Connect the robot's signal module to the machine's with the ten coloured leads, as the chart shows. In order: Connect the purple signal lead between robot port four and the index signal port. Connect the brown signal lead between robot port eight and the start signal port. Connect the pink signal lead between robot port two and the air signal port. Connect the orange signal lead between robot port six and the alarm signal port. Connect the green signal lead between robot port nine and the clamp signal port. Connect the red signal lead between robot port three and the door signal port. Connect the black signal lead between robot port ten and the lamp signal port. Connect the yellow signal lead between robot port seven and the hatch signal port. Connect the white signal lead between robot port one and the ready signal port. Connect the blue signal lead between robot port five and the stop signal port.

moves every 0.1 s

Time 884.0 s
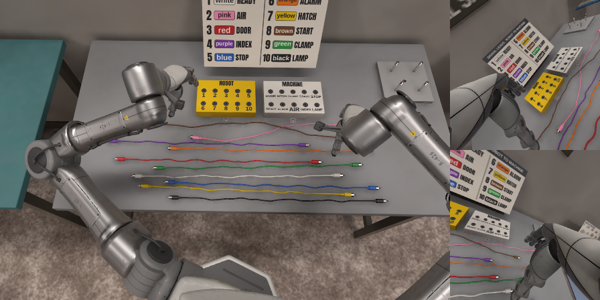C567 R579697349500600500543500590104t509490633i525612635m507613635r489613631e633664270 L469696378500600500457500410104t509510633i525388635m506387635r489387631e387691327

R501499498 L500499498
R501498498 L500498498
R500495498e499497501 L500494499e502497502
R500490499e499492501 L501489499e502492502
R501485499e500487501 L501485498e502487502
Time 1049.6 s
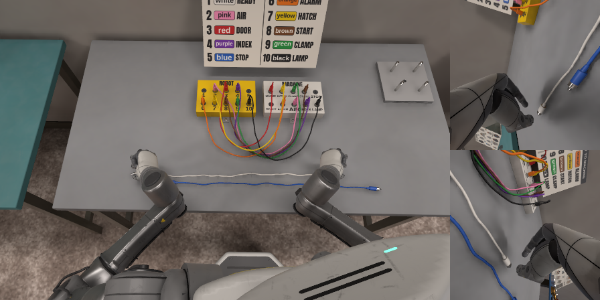C567 R594746340566575499502500600009t516532634i517569635m506547580r489543571e623718255 L426746340434575501499500400009t516468634i516431635m507453580r489457571e410706241

R498522499500501483500 L502521505500499518500
R498521499500501483500 L502521503500499518500e514509515
R499518499500500485500 L502518501500499515500
R499515498500500491500 L502514499500500509500
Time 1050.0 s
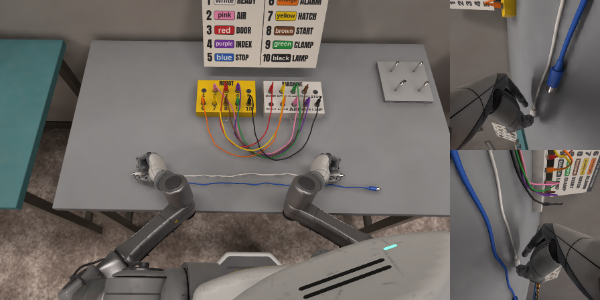C567 R594754340581559498503499600009t516532634i517569635m506547580r489543571e618719259 L426754341419558500500500400009t516468634i516431635m507453580r489457571e416710247

R500512498i501500500e498501504 L502511499
R501508499 L501508499
R501505500 L500505499
Ri499500500
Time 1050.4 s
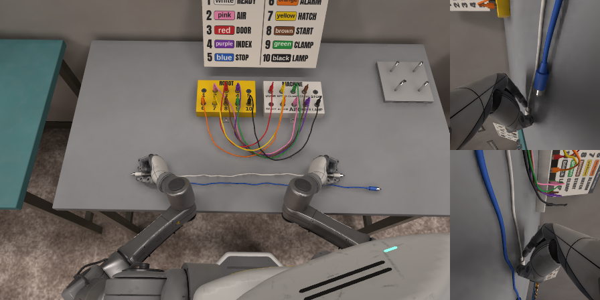C567 R594757340582558498503499600009t516532634i517568635m506547580r489543571e618719260 L426757341418557500500500400009t516468634i516431635m507453580r489457571e417711247

hold
Rt500505499i500496499r500500499
Rt501513497i502489497m500500497r500500497
Rt502521494i503482494 Lt500498500i500502500
Rt503526490i504478491m500500496r500500497 Lt501495500i501505500
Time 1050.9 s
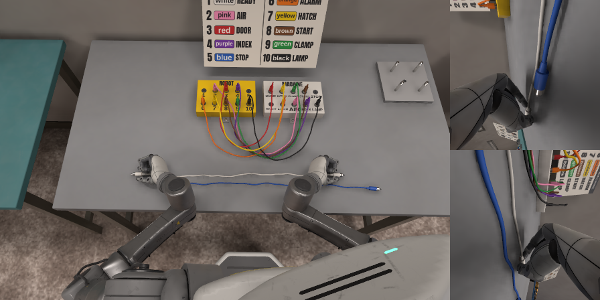C567 R594757339582558498503499600002t516536633i518562633m506547577r489544569e617719260 L426757341418557500500500400009t516468634i516432635m507453580r489457571e417711247

Rt502525490m500500497r500500497
Rt502525490i503480491m500500497r500500497 Lt501495500i501506500
Rt502524491m500500497r500500497 Lt501495500i501507500
Rt502524490m500500497r500501497 Lt501494500i501508500
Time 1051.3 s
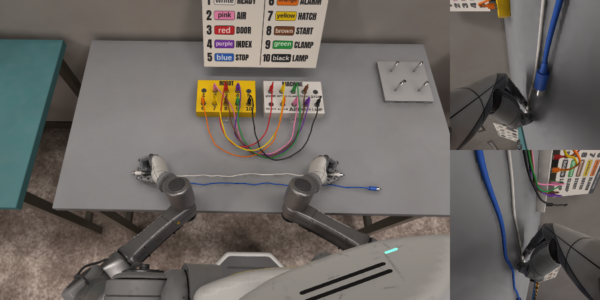C567 R594757340582558498503499600001t516537633i517561633m507547574r489544565e617719260 L427757341418557500500500400004t516464635i516434637m507453580r489457571e417711247

Rt502524490m500500497r500501497 Lt501494500i501510499
Rt502524490m500500497r500501497 Lt501493498i502510497
Rt502524490m500500497 Lt502483494i504520492m500500498r500500498
Rt502524490m500501497r500501498 Lt503473489i505529487m500500496r500500497
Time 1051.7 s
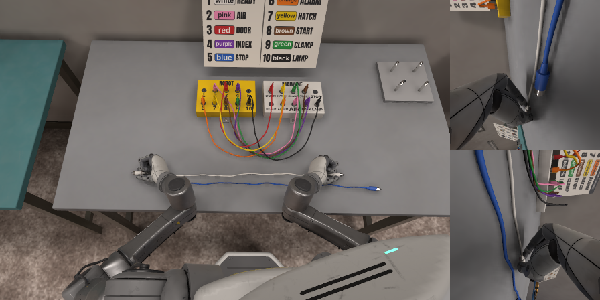C567 R594757340582558498503499600001t517538633i518561633m507547570r489545562e617719260 L427757341418557500500500400001t516462635i517437637m507453579r489457571e417711247

Rt502524490 Lt503470487i506532485r500500497
Rt502524490r500502499 L500503498t503471487i506533484m500500497r500500497
Rt502524490 Lt503472488m500500497r500500497
Rt502524490 Lt503472488m500500497r500500497
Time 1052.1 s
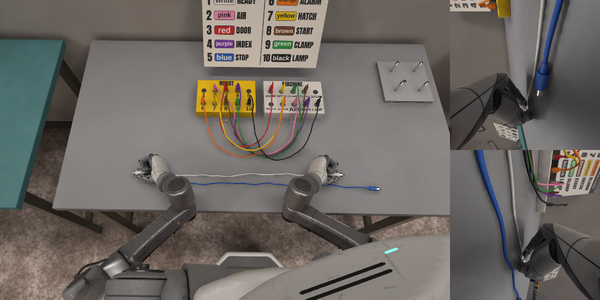C567 R594757340582558498503499600001t517538633i518561633m507548568r489547560e617719260 L427757341418557500500500400000t517460634i517437637m507453575r489457567e417711247

Rt502524491 Lt503472488m500500497r500499497
Rt502524491 Lt503472488m500500497r500499497
Rt502524490 L500502498t503472488m500500497r500499497
R501500499t502524490 L500500498t503472488m500500497r500499497
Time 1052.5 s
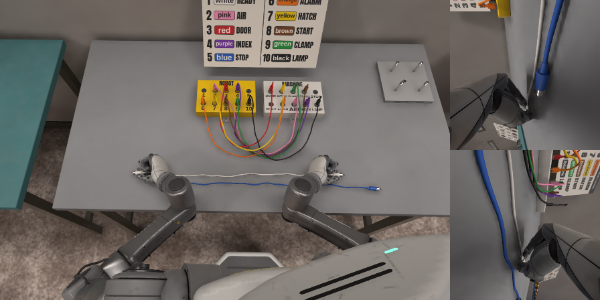C567 R594757340582558498503499600001t517538633i518561633m507548568r489547560e617719260 L427757341418557500500500400000t517460634i517437637m507453571r489456563e417711247

R500496499t502524490 L500497498t503472488m500499497
R500490500499500502500t502524491 L501490499500500498500t503472488r500499499
R499483501499500503500t501520493i503482493 L502482501500500497500t503475490i506530487m500499498r500498499
R498477502500499506500t500512496i501490496m500501499 L503477503500500494500t502483494i504521492
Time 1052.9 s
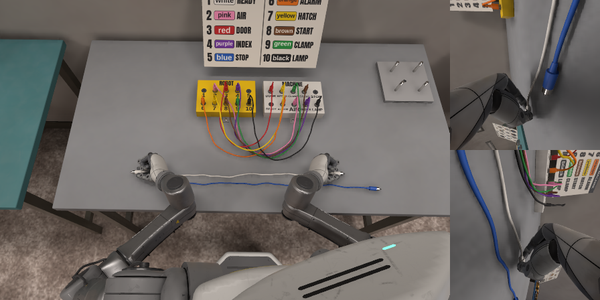C567 R593754340581559497503500600001t517538633i518562633m507548568r489547560e618719260 L427754341419559500500500400000t517461634i517437637m507452568r489454561e416711247

R496475503499498508500t500508498i501493498 L504476505500499492500t501486496i503518494
R496480504499498508500t500509497i502491497 L505480506500500492500t501486496e496496506
R497486504499499507500t500513496i502488496 L505485505500500493500t502483494i503521492
R499493502t500516494i502485494m500499501 L503492503t502484495i503517494
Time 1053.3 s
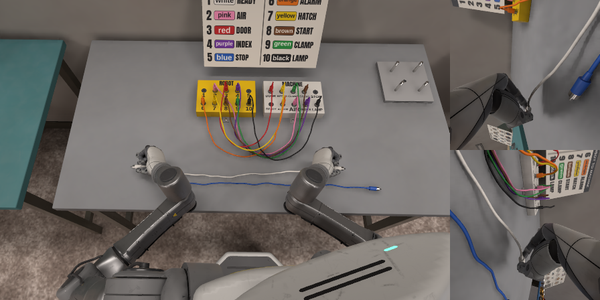C567 R591746342573568499500502600002t516538633i518562634m507549567r489547560e619718260 L429746344426567500500500400001t516462635i518438637m507451567r489453560e415709248

Rt500508497i501492497 Lt502484495
Rt499508497 L501498499501500500500t502484495
Rt499508498 Lt502484495
Rt500510497
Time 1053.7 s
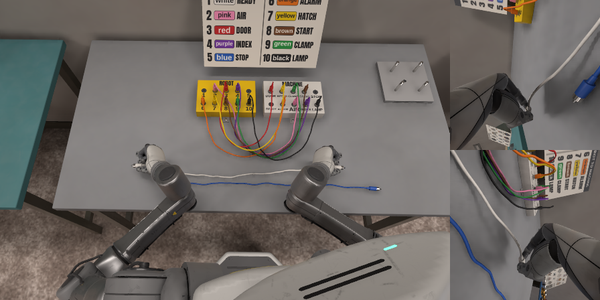C567 R591745342573569498500502600002t516537633i518562634m507548568r489547560e619718260 L429745344427568500500500400001t516462635i518438637m507451567r489453560e415709248

Rt500510497
R500499499t500510497
R499495502500500502500t500510497 L502495502500500498500
R497489506500499505500t500510497 L504489506500500495500
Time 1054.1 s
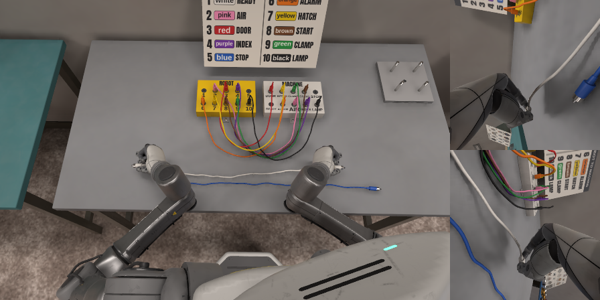C567 R591745342572569498500502600002t516537633i518562634m507548568r489547560e619718261 L429745344428569500500500400001t516462635i518438637m507451567r489453560e415709249

R493481511499498508500t500510497e498498513 L508481513500500492500
R490475517498498512500t499510497i501491497e496497519 L512475520500500488500
R486471523497498516500t499509497 L517471527500500485500
R484470528497497518500t499509497 L520469533500500482500
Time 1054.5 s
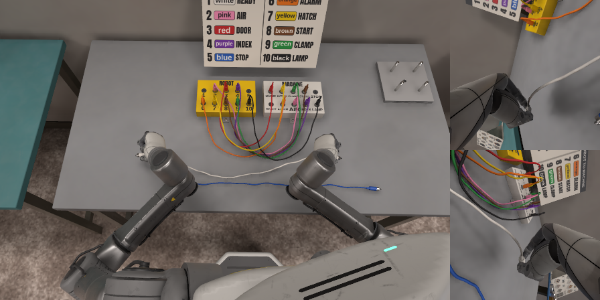C567 R587736349560580498497505600002t516537633i517562634m507548568r489547560e617717267 L434736352439580500500500400001t516462635i518438637m507451567r489453560e417710256

R482470530498496519500t499509497 L521470535500500480500
R481472531498496520500t500511497i502490497 L521471536501500480500t503483494e511497538
R481473531497497520500t500514496i502488496 L521473535501500480500
R482474531497497520500t500517494i502485494 L521474535500501480500t504480493i503521492
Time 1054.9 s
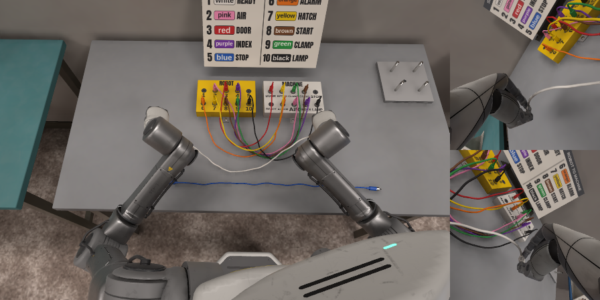C567 R578726362536593497491507599001t516538633i518562634m507548568r489547560e611715278 L444725367464593500500500400001t516462635i518438637m507451567r489453560e422709271

R481477531498497520500t501519493i503482492 L521477536500501480500t504477491i503524490
R482481532498496521500t501521492i504479491 L521480537501500480500t504475490i503526489
R481485533498496520500t501524491i504477490 L522485537501500480500t505472488i502529486
R481489533498497520500t501524491 L522489537501500480500t506470487i501532484
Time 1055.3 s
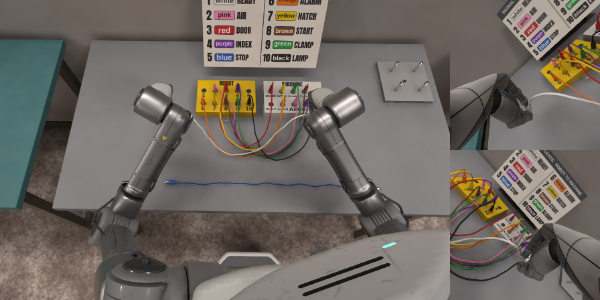C567 R569718376509599494483508598001t517538633i520561634m507548568r489547560e604712289 L454718382491600499499499400000t517461634i519438637m507451567r489453560e429707285

R480494533498497520500t501525490i502477489e492488522 L522493538501500480500
R480497534498497521500t502525490e503485522 L522497538501500479500i506531485
R481499534498497521500t502525490e504485522 L522499539501500480500t506470487
R482500534498497521500t502525490 L523500538501500480500
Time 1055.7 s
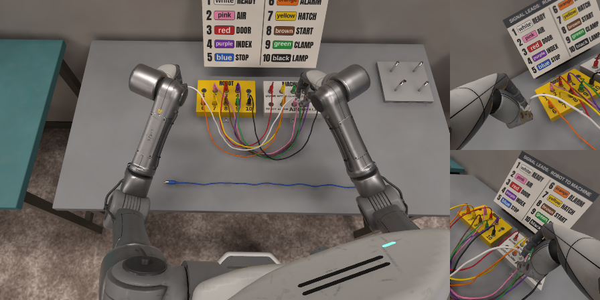C567 R559716390481598489477506597000t517538634i520561634m507548568r489547560e603706298 L464717399520598498498498400000t517461635i517438637m507451567r489453560e436704296

R481501534498497520500t502525490 L523500538502500480500
R480503534498497520500t502525490e498482522 L522502538502499480500
R480513531498497519500t502525490e499483519 L520509536501499481500
R483525528499498518500t503525490e493487516 L518517531501499482500
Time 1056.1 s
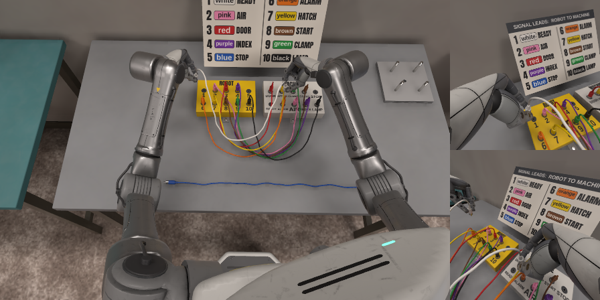C567 R550718404456588483470503595000t517538634i520561634m507548568r489547560e601699307 L474718415547588498498499400000t517461635i517438637m507451567r489453560e444699306

R486536517499499514500t503525490e495494508 L512526520501499487500
R492540505500500508500t503525490e501499501 L504532508501499493500
R496536495t503525490e501504495 L500532500501499497500
R498527491501501501500t503526489 L499529497
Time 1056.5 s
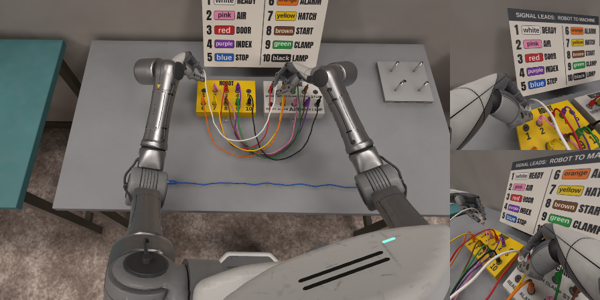C567 R545731409445581481468500595000t517538634i520561634m507548568r489547560e600699308 L478728421558581498497499400000t517461635i517438637m507451567r489453560e448699308

R498518490t502525490i501478490 L499523497
R498511491t501517495i499486495m500501499 L500518498
R498507494t501512496i499490496 L500513499t506472488i505529487
R499505495t501516495i501486495 L500509499t505480493i503521492
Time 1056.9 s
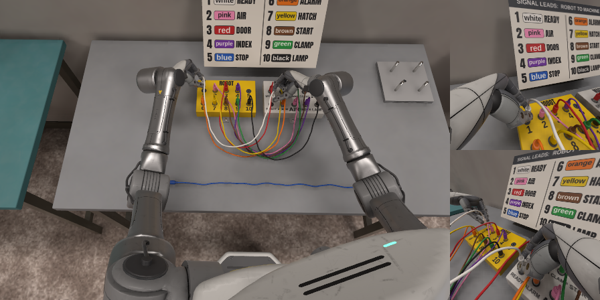C567 R543737406444581482469499595001t517538634i518563635m507549567r489547560e600702305 L478737420558581499498500400000t517461635i517438637m507451567r489453560e449700307

Rt502519493i503482493 Lt505485495i502516494
R501500498500500501500t502522492i503479492 Lt505485495
Rt503525490i504477490 Lt505485495
Rt503527489i505475489 Lt505485495
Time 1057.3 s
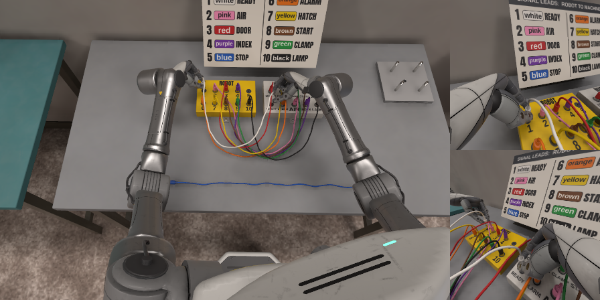C567 R543738405444581483469499595001t517539634i517562635m507549567r489547560e600702304 L478738420558581499498500400001t517461635i517437637m507451567r489453560e449700307

R500500498t503525490i505477490 Lt505485495
Rt502517494i503485494 Lt505485495
Rt501513496i502488496 Lt505485495
R500502499t501512496i502489496 L501501498t505485495
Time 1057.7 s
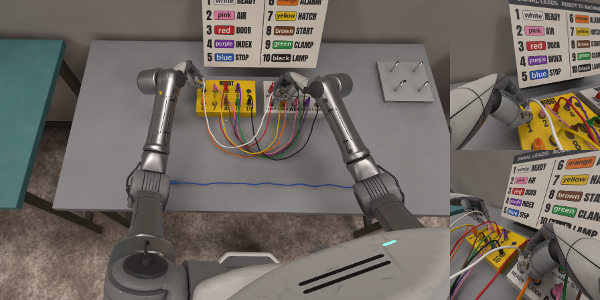C567 R543738405444581483469499595001t517538634i517562635m507549567r489547560e600702304 L478738420558581499498500400001t516462635i517437637m507451567r489453560e449700307

R500505499499500499500t501513496 L501504498t505485495
R500506499t501515495i502486495 L501505498t505485495
R501506499t502518494i503484494e503496505 L500504499t505484495
R501505499t502521493i503481493m500500501e506496505 L500503499t505484495
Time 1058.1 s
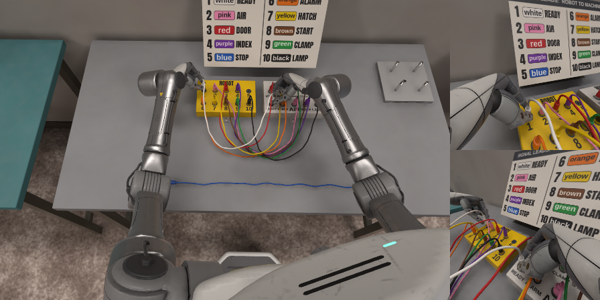C567 R543740405445582482469500595001t517538634i517562635m507549567r489547560e600702305 L478740420558581499498500400001t516462635i517437637m507451567r489453560e450700307

R501505499t502523491i504478491e506495505 L501503499t505484495
R500505499t503526489i505475489e503496504 L501503499t505484495
R501506499t503528488i505473488 L500504499t505484495
R501506499t503527488 L500504499500500500500t505481494i503520493
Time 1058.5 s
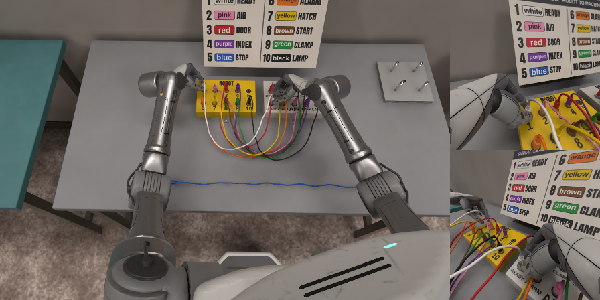C567 R543741405445582482469500595000t517539634i517562635m507549568r489547560e602701305 L478741420558581499498500400001t516462635i517437636m507451567r489453560e450700307

Rt503527488 Lt505478492i504523491
Rt503527489 Lt506475491i505525490
Rt503527489 Lt506473489i506528488
Rt503527488 Lt506470487i506531485
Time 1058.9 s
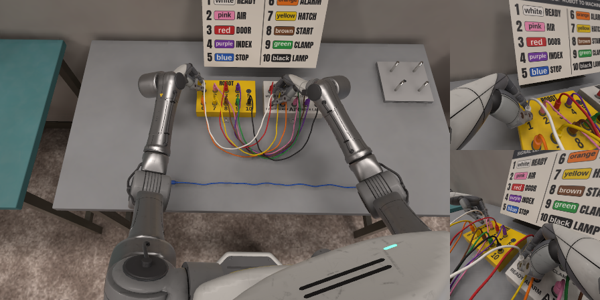C567 R543742405445581482469500595000t517539634i518562635m507549568r489547560e602701305 L478742420558581499498500400000t517461634i517437637m507451567r489453560e450700307

Rt503528488
Rt503528488
R501504498t503528488 L500504498i506531486
R501506498t503527488 L500506497
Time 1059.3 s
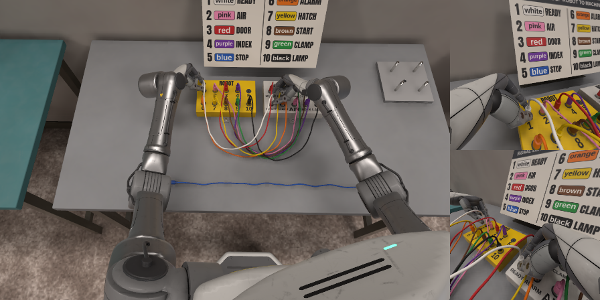C567 R543742405445581482469500595000t517540634i518562635m507549568r489547560e602701305 L478742420558581499498501400000t517461634i517438636m507451567r489453560e450700307

R501508498t503527488 L500507497
R500510498t503527488 L501509498
R500511498t503527488 L501510498
R500512498t503527489 L501511498
